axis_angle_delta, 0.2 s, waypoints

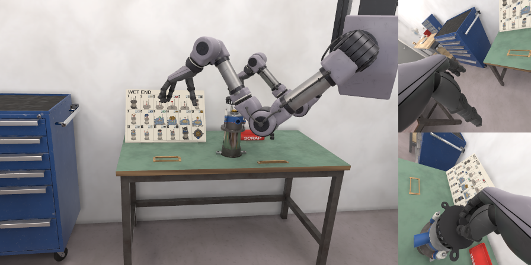R 587 -320 342, 0 0 -100, 100 -9 0, 16, tips 15 31 124, 22 62 125, 5 62 124, -12 43 56, -28 40 51. L 590 285 412, 0 0 -100, -100 0 0, 96, tips 15 12 123, 26 -105 124, 5 -106 125, -16 -106 122, -40 -102 103. Base. Camera 32 1279 653, 41 -86 -30, -90 -44 4

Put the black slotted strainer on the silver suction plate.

right position: 0.0 0.0 -3.8; rotation: -0.14 0.14 0.98 0.1; gripper: 0.2; thumb: 0.3 2.4 -0.9; index: -0.1 -1.3 -0.4; middle: 0.0 -1.1 -0.5; ring: 0.0 -0.2 0.0; little: 0.0 0.0 0.0
left position: 0.0 0.0 0.1; thumb: 0.0 0.0 0.0; index: 0.0 0.0 0.0; middle: 0.0 0.0 0.0
base: 0.0 0.0 0.0
